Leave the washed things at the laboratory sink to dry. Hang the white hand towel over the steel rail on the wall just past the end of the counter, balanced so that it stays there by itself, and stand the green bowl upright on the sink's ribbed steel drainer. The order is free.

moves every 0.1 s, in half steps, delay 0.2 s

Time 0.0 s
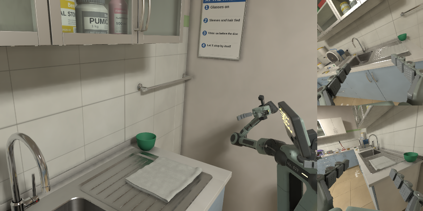C516 R620602560421507439447540574116e639668635 L620598420404506527528522594116e681669365

hold
R500494500 L500496500
R500482500e500482500 L500482500e500482500
R500466500e500468498 L500466500e498466500
R500454500e500454500 L500454500e500454500
R500448500e501446504 L500448500e507446496
R500452500e501450504 L500450500e505448497
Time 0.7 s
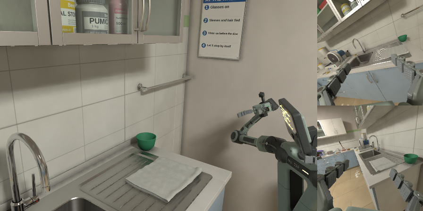C516 R620597560421507439447540574116e639664635 L620592420404506527528522594116e682665365

R500460500e500460500 L500458500e500460500
R500460500e500462500 L500460500e498462500
R500464500e500464498 L500464500e497466503
R500476500e497478495 L500476500e491480504
L500492500
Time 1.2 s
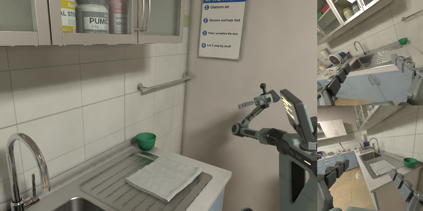C516 R620584560421507439447540574116e640651636 L620579420404506527528522594116e682652364

hold
hold
hold
hold
E499495
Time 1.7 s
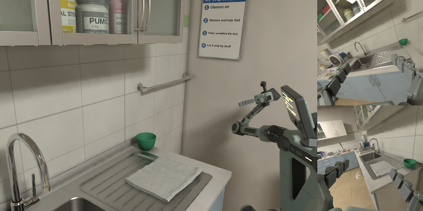C516 R620582560421507439447540574116e639648635 L620578420404506527528522594116e681649365

E497478
E495458
E493448
E495459
hold
hold
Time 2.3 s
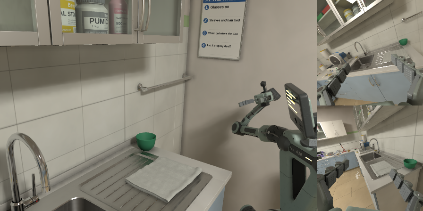C516 R620582560421507439447540574116e639648635 L620578420404506527528522594116e681649365

hold
hold
hold
hold
R488526516506496498500
R472552533513492496500
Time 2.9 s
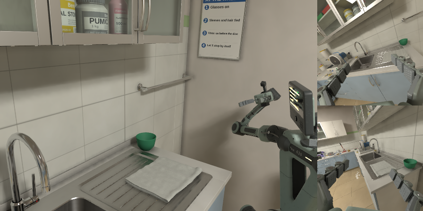C516 R620582560421507439447540574116e639648635 L620578420404506527528522594116e681649365

R460572544519490493500
R455582548521488492500
R453586548523486492500e516586454
R448586545525488491500e554572469
R441586533526488491500e579550486
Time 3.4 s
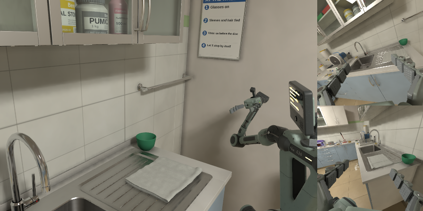C516 R613597569426518435442533574116e636666626 L621578420404506527528522594116e681649365

R434584516528486490492e584524502
R427574491528488490500e555498512
R422562465526488491486e518478520
R424546442525488493500e496456532
R427534429523490494481
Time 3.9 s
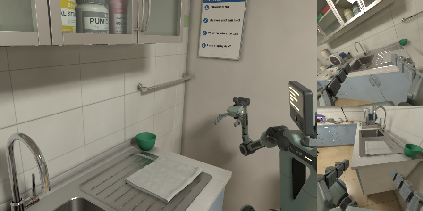C516 R593621573440541432433519571116e653678622 L621577420404506527528522594116e681649365

R430526420521492494500
R432520417517492495494
R432518417517490495500
R432520417517490495492
R438518424516492498500
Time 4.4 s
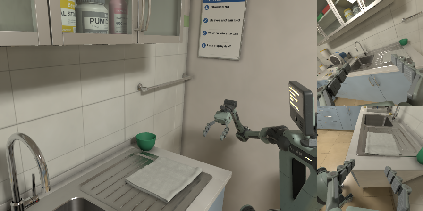C516 R574630553451559436426511566089e647658634 L620578420404506527528522594116e681649365

R445516436514492498500
R444516439513492496494e461312471
R436518426515492496500e431328438
R434520419515490496494
R439518423514490498500
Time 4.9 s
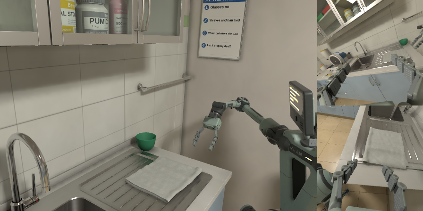C516 R557635534460571442420504560077e637606636 L621578421404506527528522594116e681649365

R451514437510492499500
R464510454508496498500
R477506471504498499500
hold
R499500496501500502497
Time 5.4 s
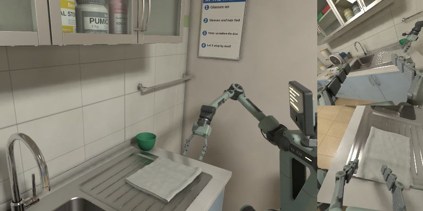C516 R544639517467579449416501555072e618580616 L620578420404506527528522594116e681649365

hold
hold
hold
hold
hold
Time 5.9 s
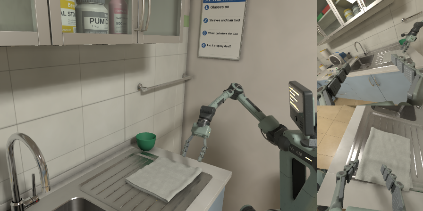C516 R543639516466579449416500555069e616579613 L620578420404506527528522594116e681649365

R506516500
R513536503500502500500
R515546502498504501500
R517546502498504501500
R518546503500504500500
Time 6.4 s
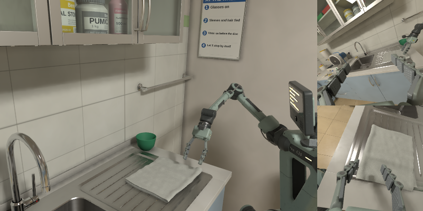C516 R545645516466579449417500556069e617579614 L620578420404506527528522594116e681649365

R516544504500504500500
R513534501e496502499
R509524502499502498500e496502499
R506514500e498500499
R502504499e499500498
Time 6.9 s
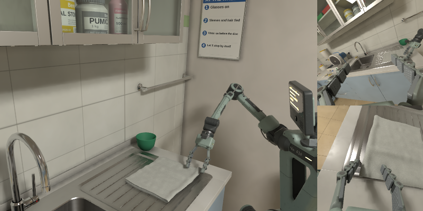C516 R549655517464578449419500558069e617580614 L620578420404506527528522594116e681649365

hold
hold
hold
R500504500
R500506500
R500508500
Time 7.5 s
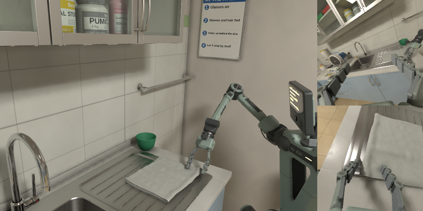C516 R549657517464579450419501559069e616580614 L620578420404506527528522594116e681649365

R500508500502500499460
R501508502502500499460
R501506502499500498460
hold
hold
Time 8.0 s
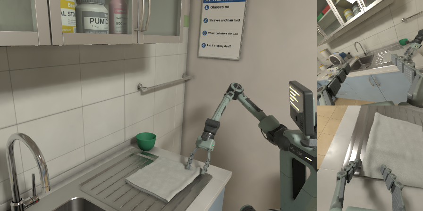C516 R549657517463579450419499559069e616579614 L621578420404506527528522594116e681649365

R502508499499500498460
R502510499501500498490
R502510499501500498490
R502510501499500496490
R502510501499500496490
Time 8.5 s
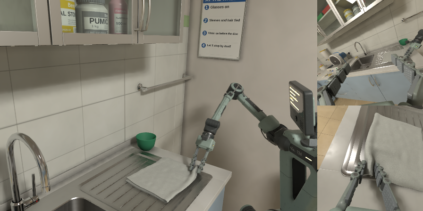C516 R549657517463578450419499559028e616579614 L621578420404506527528522594116e681649365

R502510501501500498490
R502510501501502498490
R502512501501502496490
R502510501501500496492
R501510502501500498491
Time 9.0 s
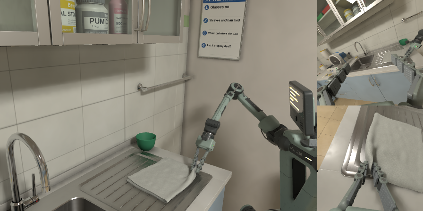C516 R549657517463578450419499559018e616579614 L621578420404506527528522594116e681649365

R501512502501500498491
R502512501501500498493
R502510501501500498495
R502510501499500498494
R502510501499500496495
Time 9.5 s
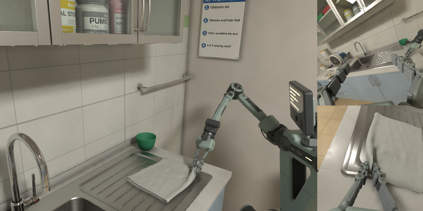C516 R549657517463578450419499559012e616579613 L621578420404506527528522594116e681649365

R502510501501500496495
R502510501501500498495
R502510501501500498495
hold
hold
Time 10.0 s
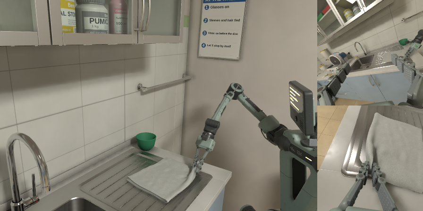C516 R549657517463578450419500559009e616579614 L621578420404506527528522594116e681649365

hold
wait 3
R500474500502500501500
R502442501506498507500
R502412499507496511500
R500398500508496512500
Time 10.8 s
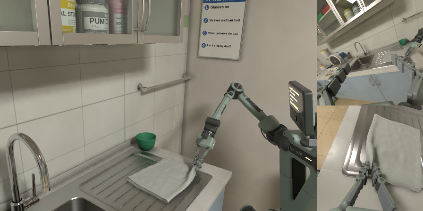C516 R549653517462578451419498559008e617578614 L620578420404506527528522594116e681649365

R498392501508498512500
R498392501508498512500
R497390505508496514500e527480499
R498392509509498516500e527482499
R498392517511500518500
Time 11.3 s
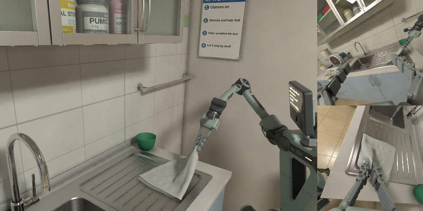C516 R549625517455577455419485556008e626571614 L620578420404506527528522594116e681649365

R499394525514500521500
R497396536515502523500
R498400544517504524500
R498404552518504526500
R498406559520506526500e534494509
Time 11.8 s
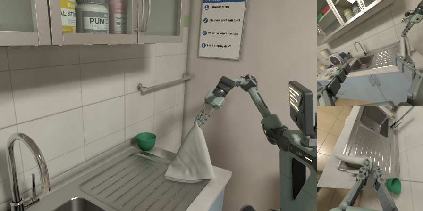C516 R549596525441572464424464553008e635566614 L620578420404506527528522594116e681649365

R497408563520506528500
R497412565521506530500
R499412565521508530500
R499410565520508528500
R497410565520508528500
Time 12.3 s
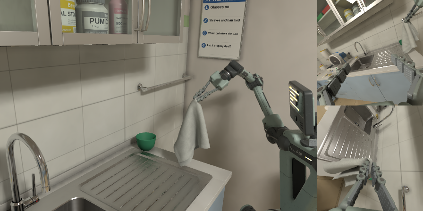C516 R548573539424561477437439548008e645564616 L620578420404506527528522594116e681649365

R497410565521508530500
R497410565521508530500
R495410566520508528500e514504506
R489412567520508528500
R486414570520510528500
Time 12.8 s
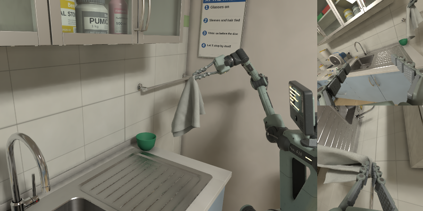C516 R548545559409540494461416537008e653564618 L620578420404506527528522594116e681649365

R484416569520512528500
R479416568520512528500
R476416571520512526500
R473420574520514526500
R468422573520514526500
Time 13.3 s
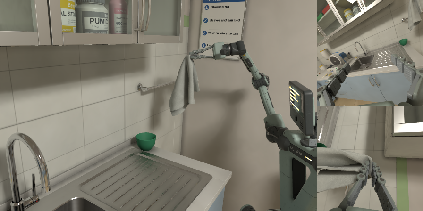C516 R543522578402517508485404522008e655564618 L620578420404506527528522594116e681649365

R466424572519514524500e481494491
R464426572519516524500e476494488
R461426571517516524500
R456430572517514524500
R451440572517514522500
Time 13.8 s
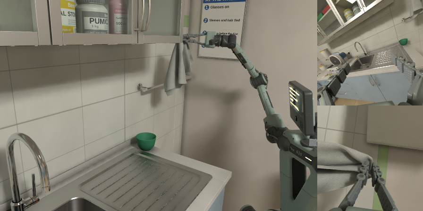C516 R534501599403493522508400505008e651561615 L620578420404506527528522594116e681649365

R446456567514512519500
R444470559511510518500
R440484552508506514500
R437494549506506513500
R434502547505504511500
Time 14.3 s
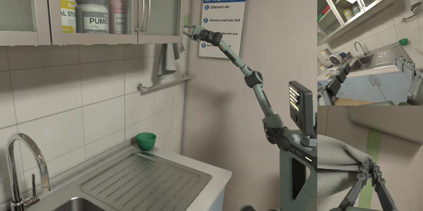C516 R520487617408474531524403491008e641559609 L620578420404506527528522594116e681649365

R433506543503504510500
R435508543502504508500
R436508540502502508500
R448506531502502508500
R463506523502502506500
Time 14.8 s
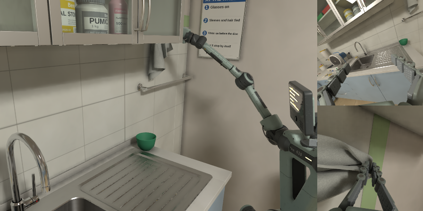C516 R504488628412467533530406487008e625561602 L620578420404506527528522594116e681649365

R482502511
R493500504
hold
hold
R498500501501500502500
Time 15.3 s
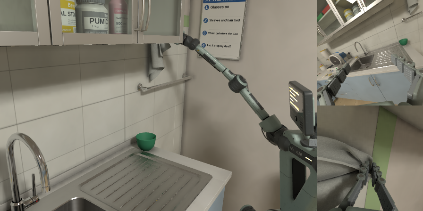C516 R496489633413464533534407486008e614564595 L621578420404506527528522594116e681649365

R500500500
hold
R501508502500500500500
R499530502499500496500
R499550504496500493500
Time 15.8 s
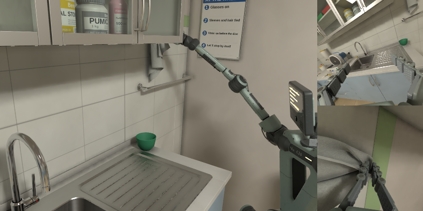C516 R496489633413463533534407486008e614564596 L620578420404506527528522594116e681649365

R500560506496500493500e534510547
R499560504495500491500e529516544
R499560504495500489500
R499560502494500487500
R499564502494500485500
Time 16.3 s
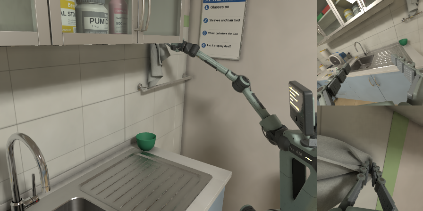C516 R496503634411470535528405489008e622565605 L620578420404506527528522593116e681649365

R499568502493502483500
R499570502492502479500
R498570501492502477500
R498568501490502478500
R498568501490502478500
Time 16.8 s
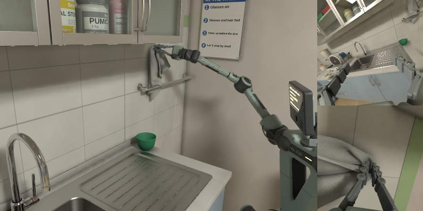C516 R496519635409484537515401494008e627568612 L620578420404506527528522594116e681649365

R498568501491502475500
R500564500491502475500e497508505
R500558500490502478500
R500554500490502480500
R502546499492502479500
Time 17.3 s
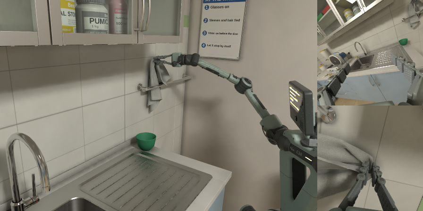C516 R496539635408508539492400503008e629570614 L620578420404506527528522594116e681649365

R503538497492502479500
R503534497491504482500
R511532493491504482500
R525528485491504482500
R539522475493504483500
